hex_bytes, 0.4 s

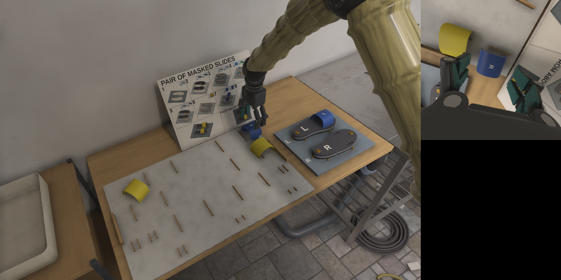R 119 752 848, 0 100 -1, -55 0 84, 85. Base. Camera 853, -5 71 70, 100 7 0

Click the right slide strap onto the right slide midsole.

80B8078818008008003DC800800800
